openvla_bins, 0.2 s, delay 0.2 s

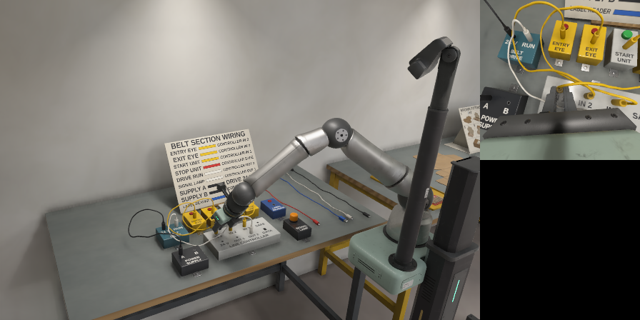R -82 246 1477, -42 60 68, 69 -27 67, 12. Base. Camera 882, 3 -92 -39

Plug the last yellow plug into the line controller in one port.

128 131 129 128 128 128 0 128 128 128
